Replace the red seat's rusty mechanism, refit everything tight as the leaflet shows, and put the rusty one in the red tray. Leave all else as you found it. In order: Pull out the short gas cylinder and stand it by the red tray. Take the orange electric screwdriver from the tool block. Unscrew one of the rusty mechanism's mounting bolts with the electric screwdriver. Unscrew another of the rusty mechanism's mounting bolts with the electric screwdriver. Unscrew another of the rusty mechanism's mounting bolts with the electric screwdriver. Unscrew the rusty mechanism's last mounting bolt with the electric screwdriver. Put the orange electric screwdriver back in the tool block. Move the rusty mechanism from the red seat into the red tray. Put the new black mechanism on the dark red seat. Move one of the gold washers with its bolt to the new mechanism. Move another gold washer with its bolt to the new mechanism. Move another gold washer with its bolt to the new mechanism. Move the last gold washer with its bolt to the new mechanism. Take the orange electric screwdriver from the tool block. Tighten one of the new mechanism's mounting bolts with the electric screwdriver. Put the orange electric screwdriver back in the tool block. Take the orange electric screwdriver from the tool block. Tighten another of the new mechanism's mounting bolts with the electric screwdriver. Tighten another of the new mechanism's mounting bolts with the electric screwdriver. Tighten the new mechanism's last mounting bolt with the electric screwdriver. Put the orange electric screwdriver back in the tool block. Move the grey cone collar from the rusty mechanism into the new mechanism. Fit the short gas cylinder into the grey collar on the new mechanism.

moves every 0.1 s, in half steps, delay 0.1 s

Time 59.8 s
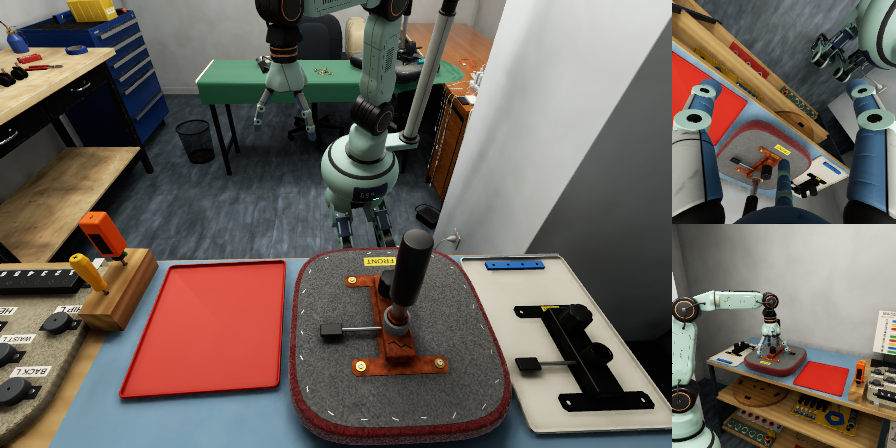C544 R474590441501600500597499525142t500418647i571541647m429541647e534531503

hold
R500496500
R500488500e499488502
R499476502e497472503
R500464500e496460505
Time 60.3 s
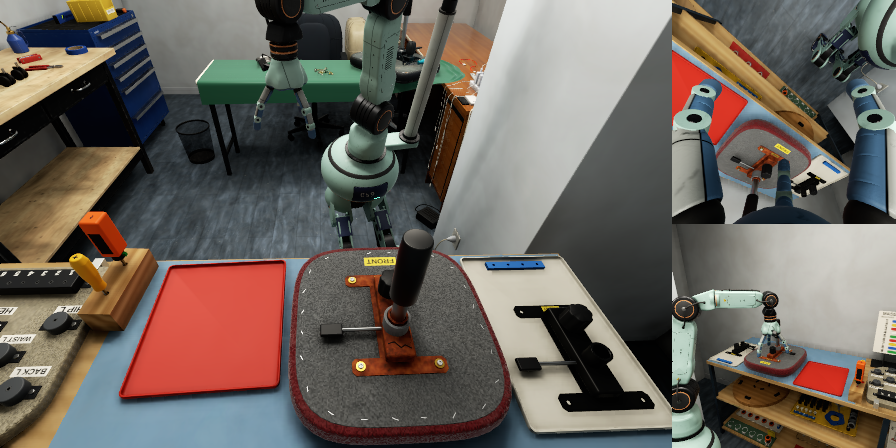C544 R474588441501600500597499525142t500418647i571541647m429541647e534531503

R500456500e496458505
R500446500e497458503
R501448498e497460503
R501456498e499462502
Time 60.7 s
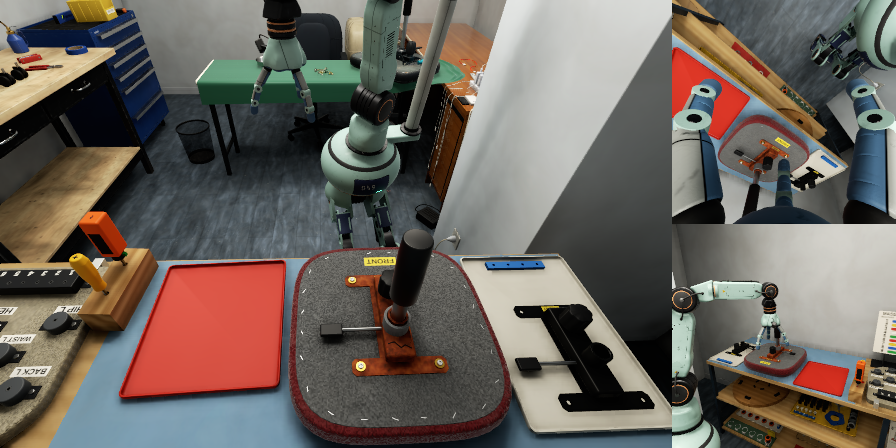C544 R474577441500600500597499525142t500418647i571541647m429541647e533522504

R501462498e499462502
R500460500e499460502
R500458500e499460502
R498460499e499458502
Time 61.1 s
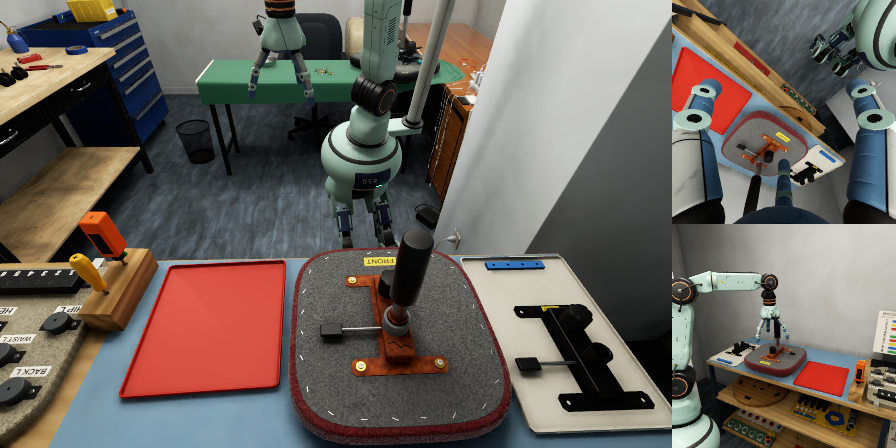C544 R474568441501600500597499525142t500418647i571541647m429541647e533513504

R500458497e499456502
R501456498e499454502
R500458500498500499500e500454503
R500458500e500452503
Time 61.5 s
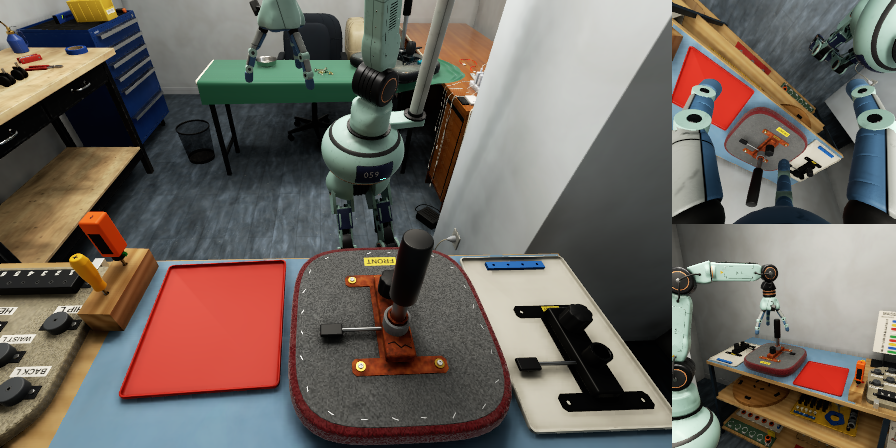C544 R474559441501600500597499525142t500418647i571541647m429541647e532504504

R500460500e500450503
R501462498e499450502
R501466498e499452502
R500476500502500501500e497456503
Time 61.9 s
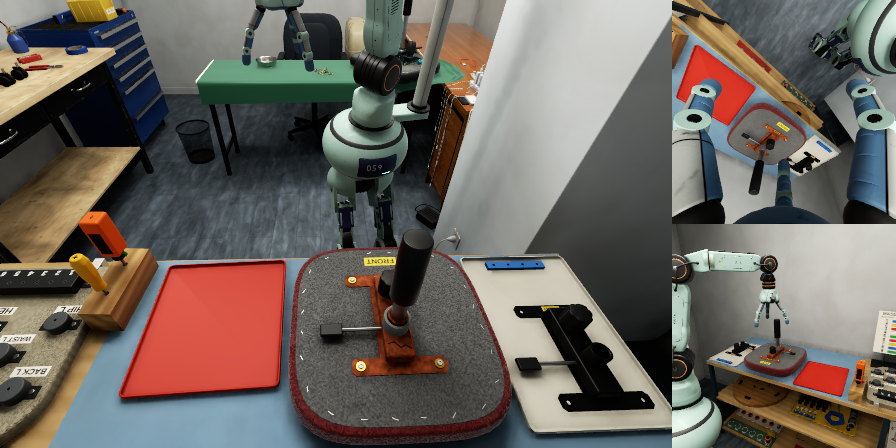C544 R474550441501600499597499525142t500418647i571541647m429541647e532493505

R499490502e499472502
R499500502
hold
hold
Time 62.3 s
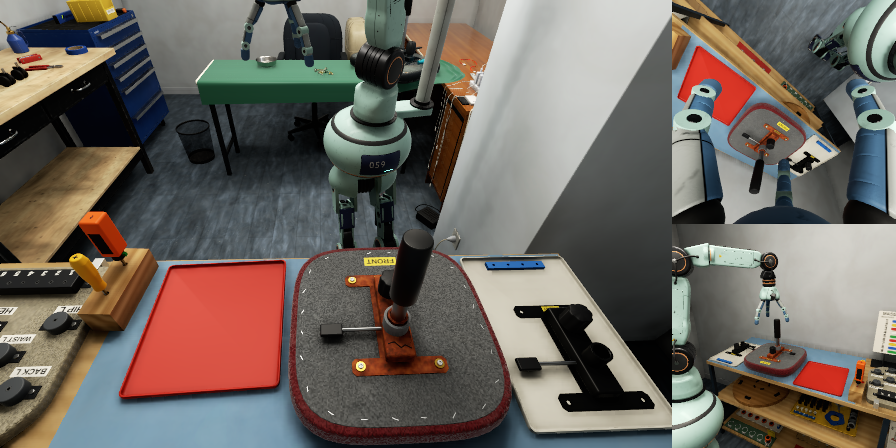C544 R474549440501600501597499524142t500418647i571541647m429541647e532487505

hold
hold
B501499499
B504495498
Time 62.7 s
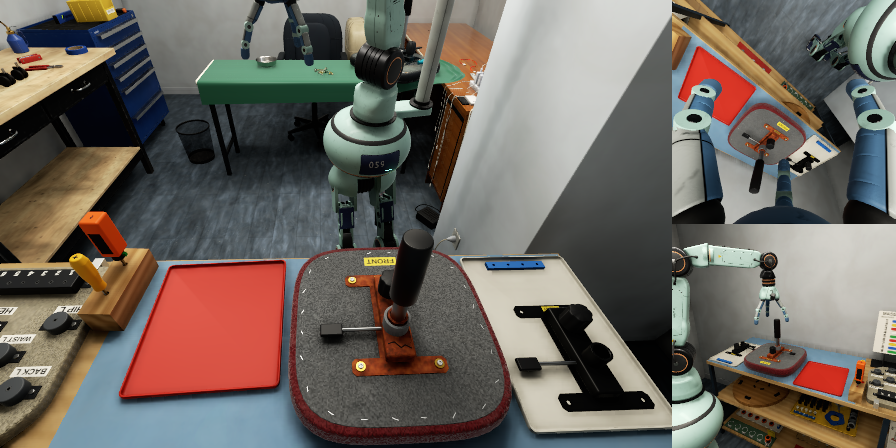C544 R474548441501600500597499524142t500418647i571541647m429541647e532487505

B507490495
B510485492
B514481490
B517477488
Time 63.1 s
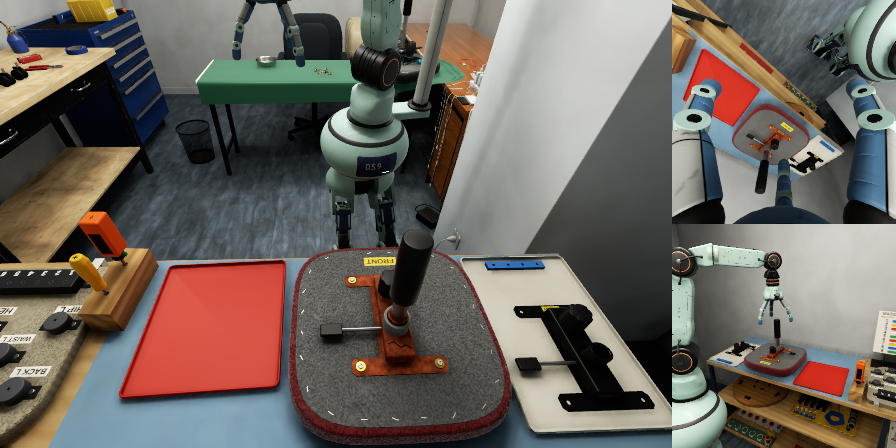C544 R469548438501600500597499523142t500418647i571541647m429541647e529487502

B519473486
B521470484
B523466483
B525464482
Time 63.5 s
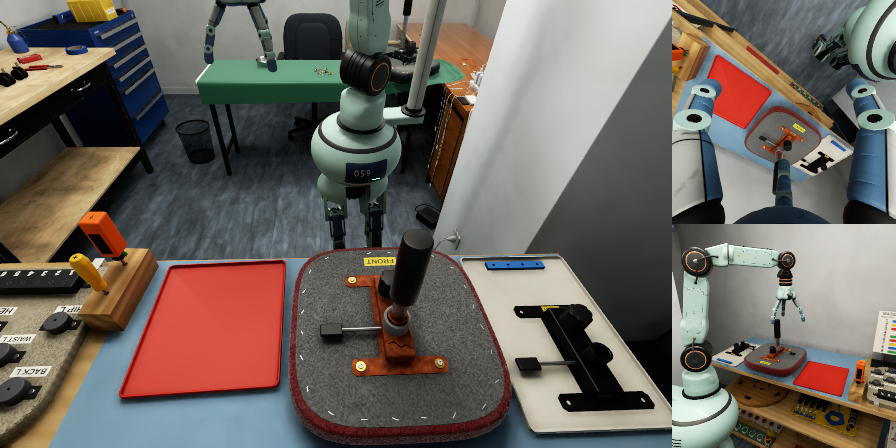C544 R456548430501600500598499518142t500418647i571541647m429541647e519487492

B525464481
B526463481
B526463481
B526464481
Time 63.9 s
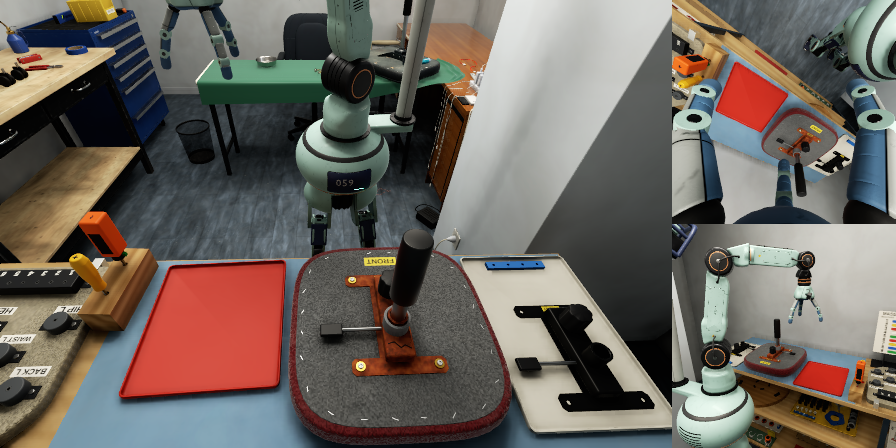C544 R438548420501600500599499513142t500418647i571541647m429541647e504487478

B525464481
B523466482
B522468483
B520471485
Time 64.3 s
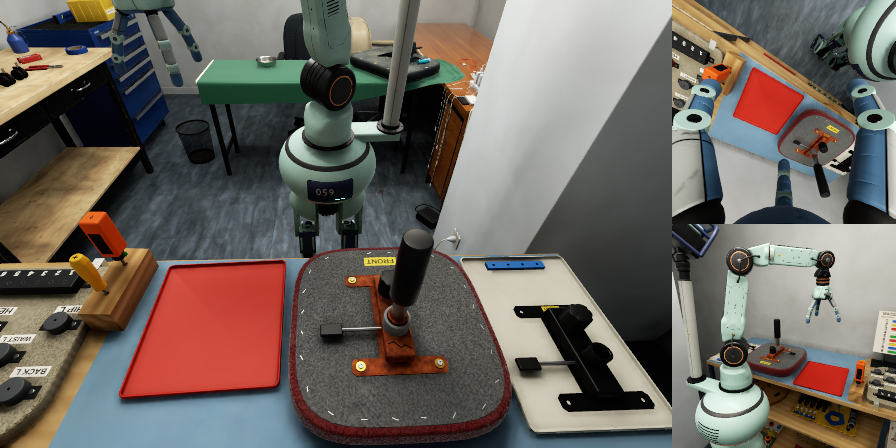C544 R419548411501600500600499507142t500418647i571541647m429541647e489487466

B518474487
B515479489
B512483491
B509488494
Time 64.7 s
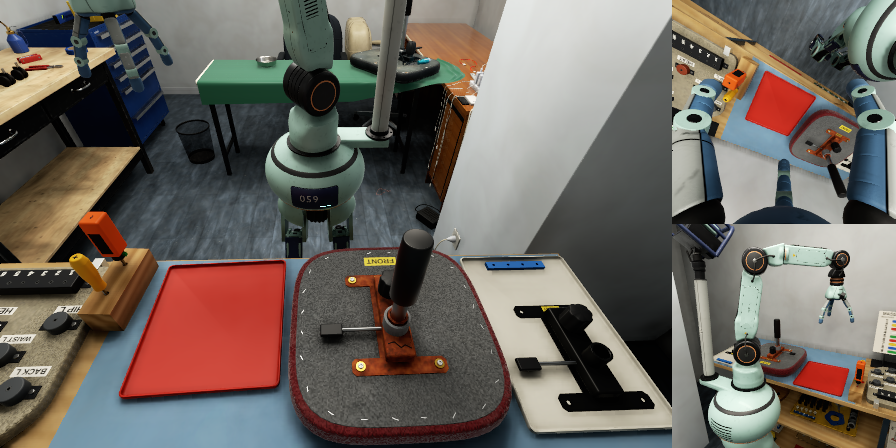C544 R407548406501600500600499503142t500418647i571541647m429541647e478487458

B506492496
hold
hold
hold
